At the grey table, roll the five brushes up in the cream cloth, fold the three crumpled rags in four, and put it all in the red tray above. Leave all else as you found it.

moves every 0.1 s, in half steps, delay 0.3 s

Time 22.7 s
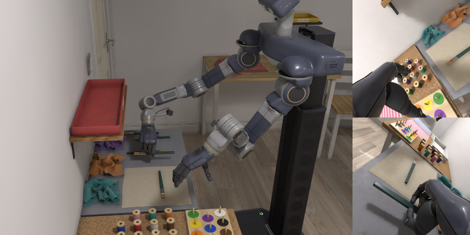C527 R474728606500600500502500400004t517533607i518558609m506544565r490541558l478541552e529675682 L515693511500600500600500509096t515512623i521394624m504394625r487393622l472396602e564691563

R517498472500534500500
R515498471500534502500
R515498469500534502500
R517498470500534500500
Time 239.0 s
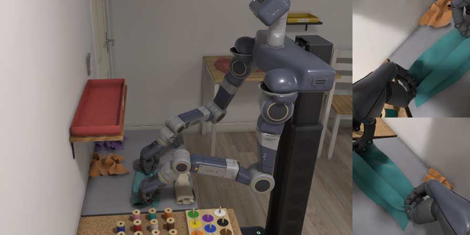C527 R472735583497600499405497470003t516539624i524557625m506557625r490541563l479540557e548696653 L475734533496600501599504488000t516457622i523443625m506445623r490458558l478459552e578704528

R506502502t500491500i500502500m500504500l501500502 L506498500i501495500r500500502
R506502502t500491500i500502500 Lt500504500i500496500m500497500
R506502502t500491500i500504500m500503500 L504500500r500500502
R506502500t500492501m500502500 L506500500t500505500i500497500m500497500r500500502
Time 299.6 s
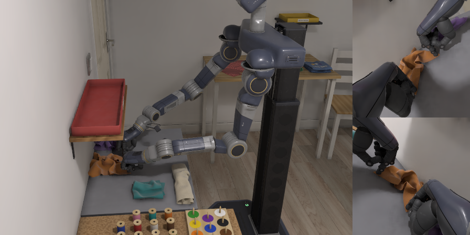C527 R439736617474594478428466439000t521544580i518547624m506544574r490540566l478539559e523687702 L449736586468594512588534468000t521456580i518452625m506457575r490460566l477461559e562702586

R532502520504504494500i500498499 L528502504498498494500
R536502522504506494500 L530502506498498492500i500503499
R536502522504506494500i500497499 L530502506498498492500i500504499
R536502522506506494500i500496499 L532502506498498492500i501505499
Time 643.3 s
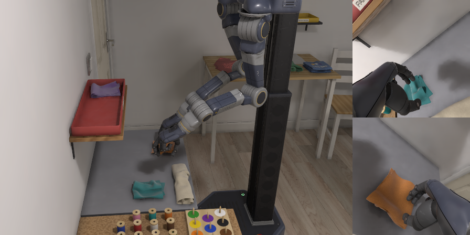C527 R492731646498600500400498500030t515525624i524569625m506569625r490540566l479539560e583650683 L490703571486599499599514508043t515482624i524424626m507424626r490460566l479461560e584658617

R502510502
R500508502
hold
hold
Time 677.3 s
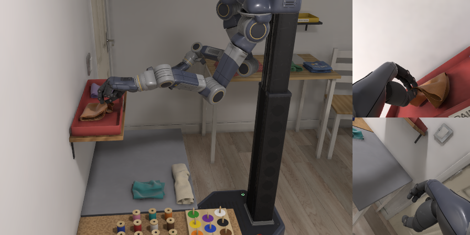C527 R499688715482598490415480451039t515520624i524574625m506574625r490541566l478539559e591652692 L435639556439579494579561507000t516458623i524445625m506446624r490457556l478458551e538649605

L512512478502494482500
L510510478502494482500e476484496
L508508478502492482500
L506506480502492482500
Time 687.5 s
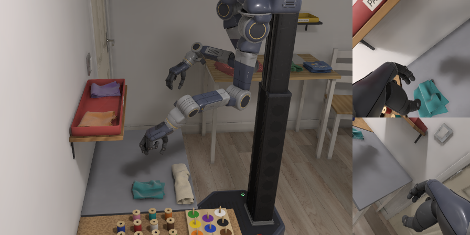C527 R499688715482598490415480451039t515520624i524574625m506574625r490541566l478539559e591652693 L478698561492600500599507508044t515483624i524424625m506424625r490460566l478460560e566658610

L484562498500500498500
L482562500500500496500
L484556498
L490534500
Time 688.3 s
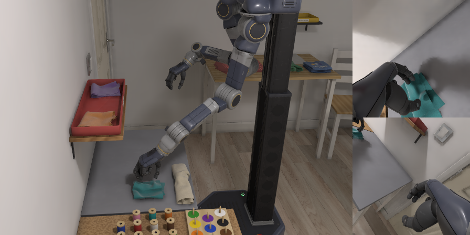C527 R499688715482598490415480451039t515520624i524574625m506574625r490541566l478539559e591652693 L472724560497600500600503509044t515483624i524424625m506424625r490460566l478460560e556656609

L500526500
L500532500
L500530500
L500522500
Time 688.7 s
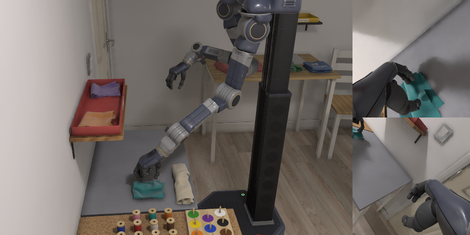C527 R500688715482598490415480451039t515520624i524574625m506574625r490541566l478539559e591652692 L472726560498600500600502509044t515483624i524424625m506424625r490460566l478460560e556656609

L500514500
L502512502
L502510502
L502506500
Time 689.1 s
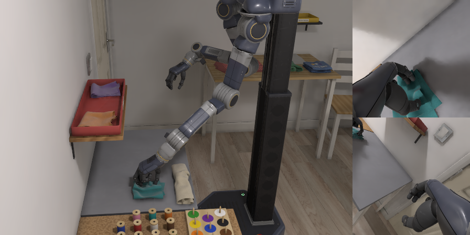C527 R499688715482598490415480451039t515520624i524574625m506574625r490541566l478539559e591652693 L472732560498600500600502509044t515483624i524424625m506424625r490460566l478460560e553655607

hold
hold
L500504518500502500500
L500502536500504500500
L500502544500506500500
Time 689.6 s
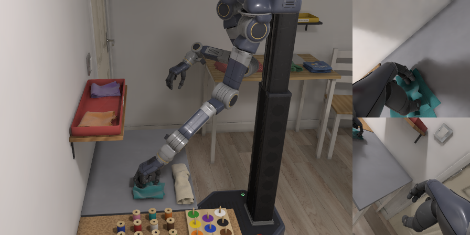C527 R500688715482598490415480451039t515520624i524574625m506574625r490541566l478539559e591652693 L472734560498600500600502509044t515483624i524424625m506424625r490460566l478460560e552655607

L500502544t502500500
L500502544500504500500i500499500
L500502544500506500500t503500501
L498502544500506500500
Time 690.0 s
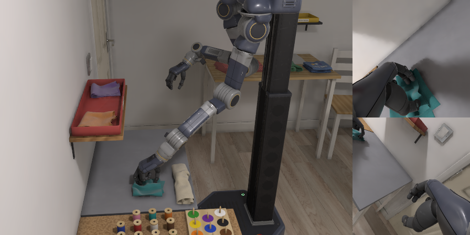C527 R499688715482598490415480451039t515520624i524574625m506574625r490541566l478539559e591652693 L471734567498600500600502506044t513483624i524424625m506424625r490460566l478460560e556656609

L498502544502504500500
L500502544502504500500t503500500
L500504544500506500500
L500504544500508500500
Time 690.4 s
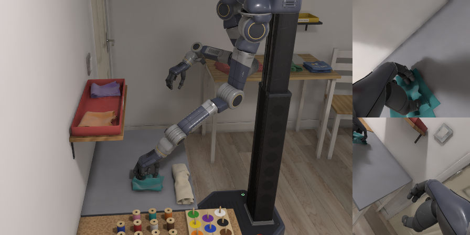C527 R500688715482598490415480451039t515520624i524574625m506574625r490541566l478539559e591652693 L470734576498600499600502502044t514483625i524424625m506424625r490460566l478460560e560657611

L502502542502510500500
L504502542502512500500
L506504540500518500500
L508502538500522502500
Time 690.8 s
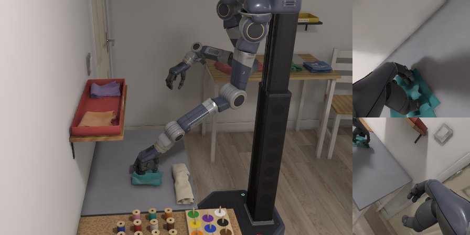C527 R500688715482598490415480451039t515520624i524574625m506574625r490541566l478539559e591652693 L469734585498600500600502498044t515483625i524423625m506424625r490460566l478460560e562658612

L510502538502524500500
L510504538502524500500
L510502538502524500500t502500500
L510502538500526500500
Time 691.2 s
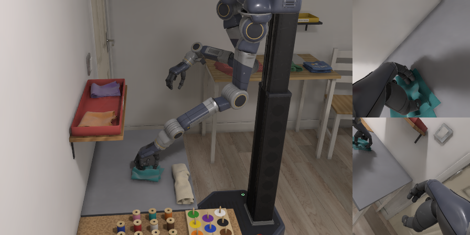C527 R499688715482598490415480451039t515520624i524574625m506574625r490541566l478539559e591652693 L469734592498600500599502486044t515483625i524423625m506424625r490460566l478460560e564658612

L510504536500526500500
L510502538502524500500
L510502538502524500500i500501500
L512504536502526500500
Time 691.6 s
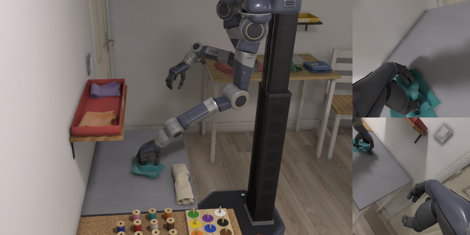C527 R499688715482598490415480451039t515520624i524574625m506574625r490541566l478539559e591652693 L471734599498600500595502468044t515483624i524423625m506424625r490460566l478460560e564658612

L516502534502528500500
L520502534500528500500
L524504532500530500500
L530502530502530500500
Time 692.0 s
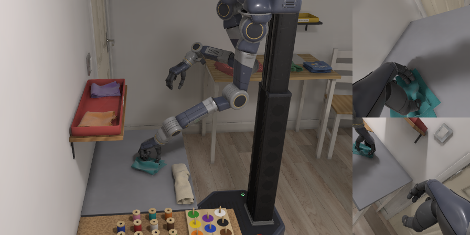C527 R500688715482598490415480451039t515520624i524574625m506574625r490541566l478539559e591652693 L472734607498600501587502451044t515483624i524424625m506424625r490460566l478460560e564658612

L532502528502532500500i500499500
L532504528502532500500
L532502526502532498500
L534502526500532498500
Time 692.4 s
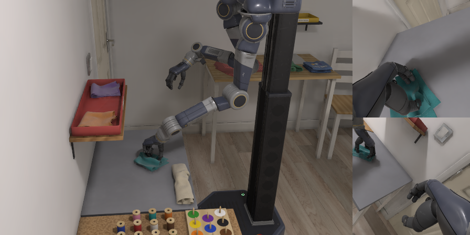C527 R499688715482598490415480451039t515520624i524574625m506574625r490541566l478539559e591652693 L477734614498600501573502431044t515483624i524424625m506424625r490460566l478460560e565658612

L532502526500532500500
L532502526502530500500t501500500
L532502524502528500500
L534502520500528498500
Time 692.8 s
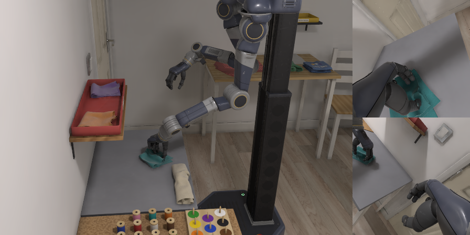C527 R499688715482598490415480451039t515520624i524574625m506574625r490541566l478539559e591652693 L483734620498600501554502416044t515483624i524423625m506424625r490460566l478460560e565658611

L536502516500526498500
L536502512502522500500
L536502510502522500500
L536502508500522498500
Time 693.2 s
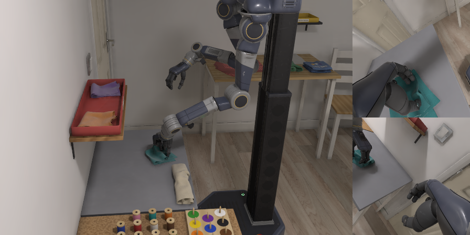C527 R499688715482598490415480451039t515520624i524574625m506574625r490541566l478539559e591652693 L489734624499600502538502407044t515483624i524423625m506424625r490460566l478460560e566658611

L534502508500520498500
L534502508502520500500
L534502508502520500500
L524502506500514498500
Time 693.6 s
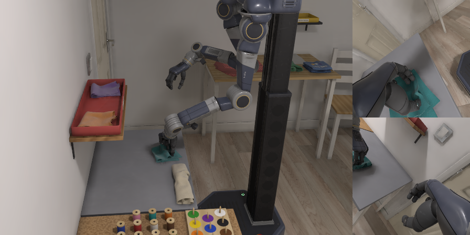C527 R500688715482598490415480451039t515520624i524574625m506574625r490541566l478539559e591652693 L496734627500600502520502402044t515483624i524423625m506424625r490460566l478460560e569659611

hold
hold
hold
L504490500
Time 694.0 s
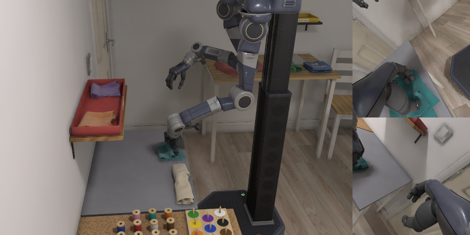C527 R500688715482598490415480451039t515520624i524574625m506574625r490541566l478539559e591652693 L501734628500600502509502400044t515483624i524423625m506424625r490460566l478460560e570659610

L504478500
L502472500500496500500
L500474500500490500500t499500500
L498478500500482500500
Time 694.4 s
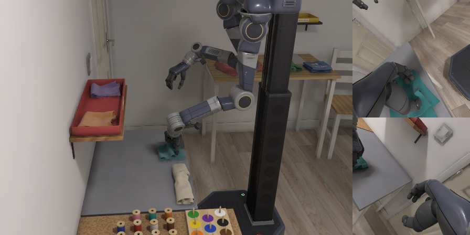C527 R499688715482598490415480451039t515520624i524574625m506574625r490541566l478539559e591652693 L501733628500600502508502400044t516483624i524423625m506424625r490460566l478460560e570659610

L496484500500476500500
L494488500500470500500
L492488500500466500500m500499500
L492490500500464500500
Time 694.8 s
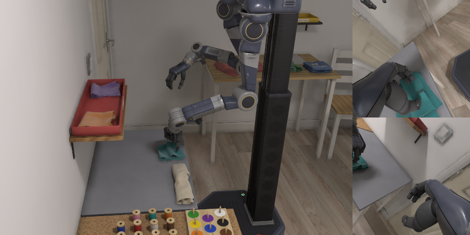C527 R499688715482598490415480451039t515520624i524574625m506574625r490541566l478539559e591652693 L501727628500600502521502402044t515483624i524423625m506424625r490460566l478460560e575659610

L492490500500462502500
L494490502500464502500
L494490502500464500500
L492492500500464500500
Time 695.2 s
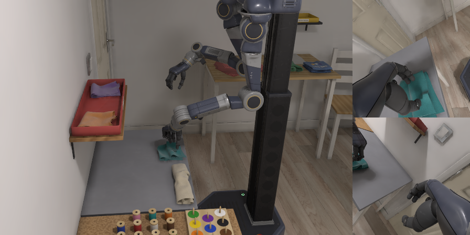C527 R499688715482598490415480451039t515520624i524574625m506574625r490541566l478539559e591652693 L499725628500600502543502410044t515483624i524423625m506423625r490460566l478460560e580659609

L492494500498464500500
L494496500498466500500
L496498500500466500500
L494500500500466502500
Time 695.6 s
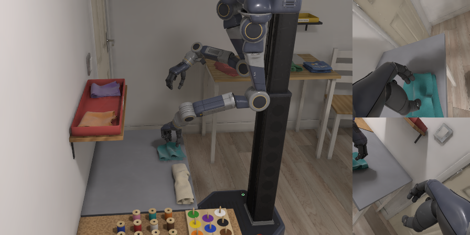C527 R499688715482598490415480451039t515520624i524574625m506574625r490541566l478539559e591652693 L496723628499600501569501428044t515483624i524423625m506423625r490460566l478460560e588658607

L494502500500466500500
L494502500500466500500
L494502502500466500500
L496502502500468500500
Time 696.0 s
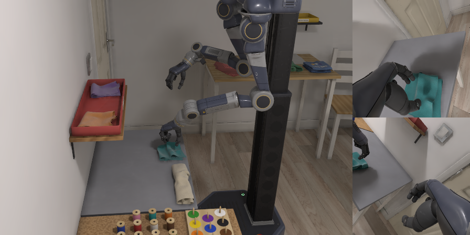C527 R499688715482598490415480451039t515520624i524574625m506574625r490541566l478539559e591652693 L495723628499600501584501445044t515483624i524423625m506423625r490460566l478460560e591657606

L496502500500468500500
L494502500498466500500
L494502500498466500500
L494504500500468502500
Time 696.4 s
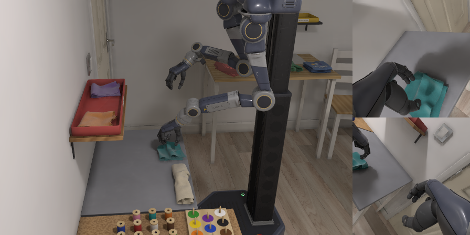C527 R499688715482598490415480451039t515520624i524574625m506574625r490541566l478539559e591652693 L493724628499600501596501470044t515483624i524423625m506423625r490460566l478460560e593657606

L496506500500470502500
L498508500500476500500
L498512500500480500500
L500514500500482500500
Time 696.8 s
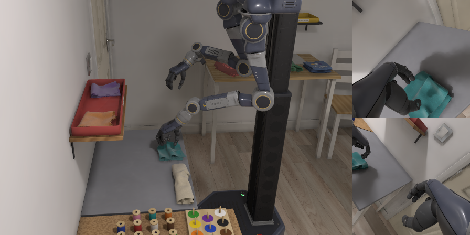C527 R499688715482598490415480451039t515520624i524574625m506574625r490541566l478539559e591652693 L492725628499600500600501494044t515483624i524423625m506423625r490460566l478460560e592657606

L502514500500486500500
L502508500500492500500
hold
hold
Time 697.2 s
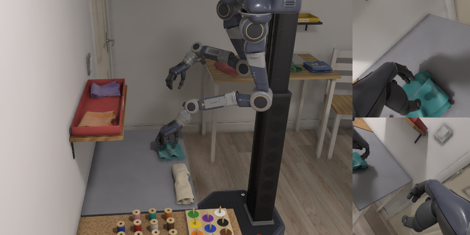C527 R499688715482598490415480451039t515520624i524574625m506574625r490541566l478539559e591652693 L491728628499600500600501507044t515483624i524423625m506423625r490460566l478460560e591657606

hold
hold
hold
L502500500
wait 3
L502506500
L502512500
L502514500
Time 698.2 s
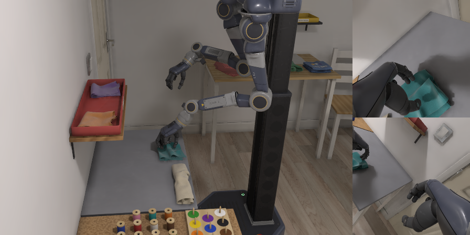C527 R499688715482598490415480451039t515520624i524574625m506574625r490541566l478539559e591652693 L491729628499600500600501509044t515483624i524423625m506423625r490460566l478460560e590657606

L502514500
L500512500
L502510500
L502508500
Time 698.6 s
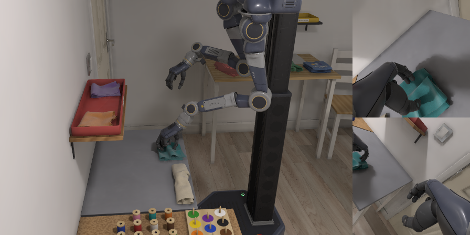C527 R499688715482598490415480451039t515520624i524574625m506574625r490541566l478539559e591652693 L491732628499600500600501509044t515483624i524423625m506423625r490460566l478460560e589658606

L502508500
hold
hold
hold
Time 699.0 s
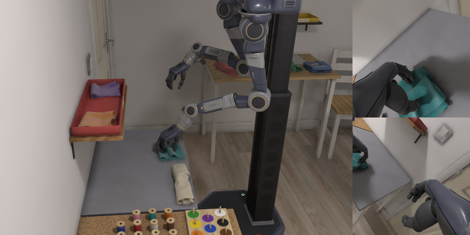C527 R499688715482598490415480451039t515520624i524574625m506574625r490541566l478539559e591652693 L491734628499600500600501509044t515483624i524423625m506423625r490460566l478460560e589658606

Lt500502500i500498500m500499500
L504500500t500504500i500497500m500497500
Lt500505500
L506500500t500506500i500497500m500497500
L506500500i500498500
L506500500t500505500i500497500m500498500
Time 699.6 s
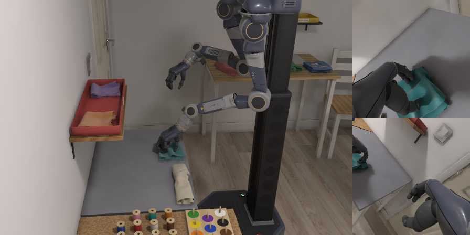C527 R499688715482598490415480451039t515520624i524574625m506574625r490541566l478539559e591652693 L492734628499600500600501509049t515485624i524421625m506421625r490460566l478460560e589658606

Lt500504500
L506500500t500505500i500498500m500497500
hold
L506500500t500504500i500498500m500497500
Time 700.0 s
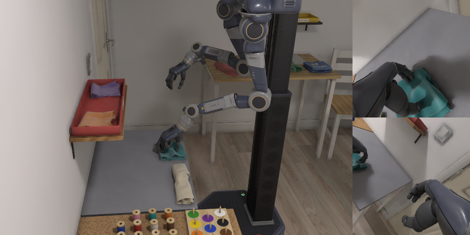C527 R499688715482598490415480451039t515520624i524574625m506574625r490541566l478539559e591652693 L492734628499600500600501509057t515490624i524418625m507418625r490460566l478460560e589658606

Li500498500
L504500500t500503500i500497500m500497500
L504500500m500498500
L506500500t501503500i500497500m500497500
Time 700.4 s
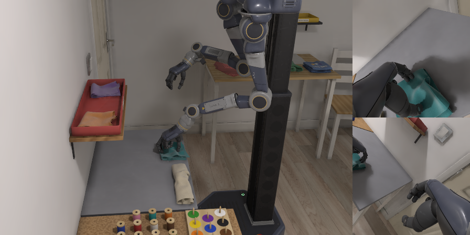C527 R499688715482598490415480451039t515520624i524574625m506574625r490541566l478539559e591652693 L493734628499600500600501509063t515494624i524416625m507415625r490460566l478460560e590657606

L506498500
hold
L504500500
L502500500
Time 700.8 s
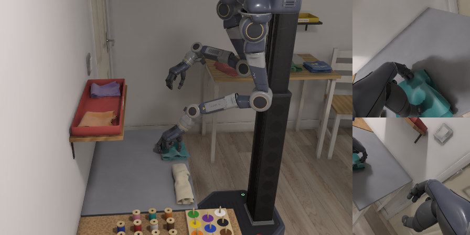C527 R499688715482598490415480451039t515520624i524574625m506574625r490541566l478539559e591652693 L494734628499600500600501509068t515496624i524413625m507412625r490460566l478460560e591657606

Lt500501500
Lt500499500
Lt500499500
hold
Lt500499500
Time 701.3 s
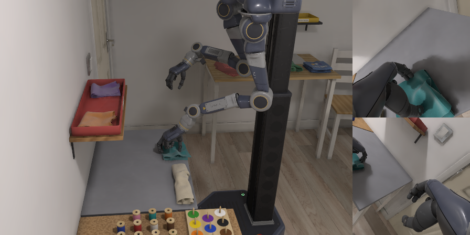C527 R499688715482598490415480451039t515520624i524574625m506574625r490541566l478539559e591652693 L494734628499600500600501509069t515496624i524412625m507412625r490460566l478460560e591657606

L508498500t500498500
L514500502
L516500502
L516500502e510498490
L516500500
L516500500
L516500500
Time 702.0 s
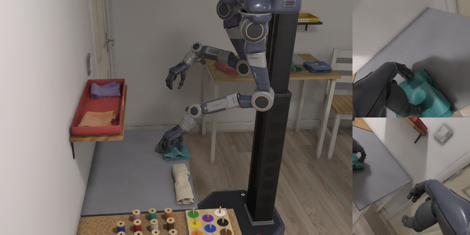C527 R499688715482598490415480451039t515520624i524574625m506574625r490541566l478539559e591652693 L496734628499600500600501509067t515494624i524412625m507412625r490460566l478460560e592657606

L516500502
Lt499500500
hold
hold
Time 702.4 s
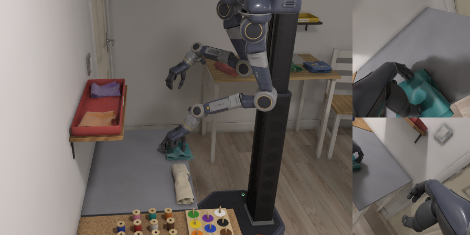C527 R499688715482598490415480451039t515520624i524574625m506574625r490541566l478539559e591652693 L500734629499600500600501509067t515494624i524412625m507412625r490460566l478460560e595656604

Lt500501500
L502498500
L502484500
L502470498
L502462494500500502500
L502460490t500499500
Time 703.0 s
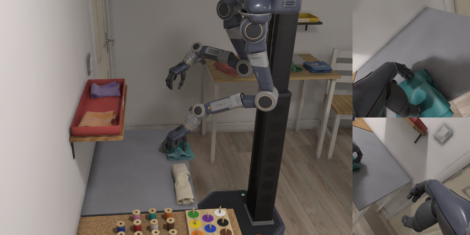C527 R499688715482598490415480451039t515520624i524574625m506574625r490541566l478539559e591652693 L500734629499600500600501509067t515494624i524412625m507412625r490460566l478460560e596656604

L498454482500500504500t500494500i500503500m500503500r500500499
L498450472500500506500t500496500r500501500
L498446464500500508500t500496500r500501500
L498444458500500508500t501491500i500505500m500505499r500500498l501500498
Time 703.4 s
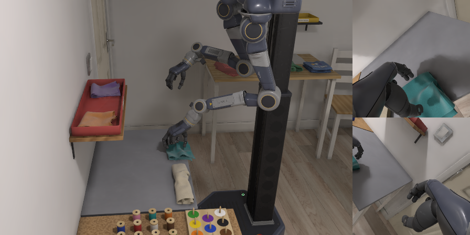C527 R500688715482598490415480451039t515520624i524574625m506574625r490541566l478539559e591652693 L500725627498600500600502509067t515494624i524412625m507412625r490460566l478460560e600655603

L496442456498500508500t500499500i500501500m500501500r500499500l501501500
L496440454498500506500t500494500i500504500m500504500r500499499l501500499
L494436450500500506500t500501500i500502500r500500501l500500501
L490432448500500508500t500497500m500502500
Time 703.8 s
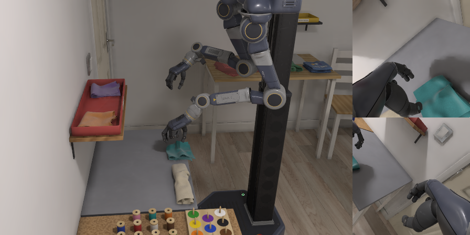C527 R499688715482598490415480451039t515520624i524574625m506574625r490541566l478539559e591652693 L499715620493600500599507509057t515488624i524416625m507416625r490460565l478460559e604653603

L488428444498500508500t500501500i500502500m500502500r500500501
L488428442498500506500t500496500i500502500m500502500
L486426442500500506500t499500500i500503500m500503500
L486426444500500508500t500496500
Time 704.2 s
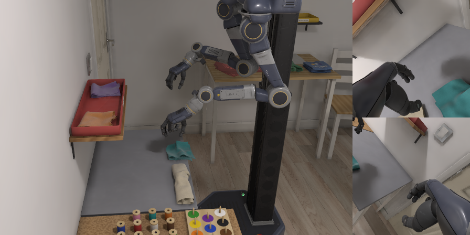C527 R500688715482598490415480451039t515520624i524574625m506574625r490541566l478539559e591652693 L497701609488599499599512509051t515485624i524419625m507419625r490460565l479461559e607652602

L486426444500500508500t500499500i500502500m500502500
L490432446500500506500t500495500i500502500m500502500
L494458466t500501500i500501500m500501500
L498486490
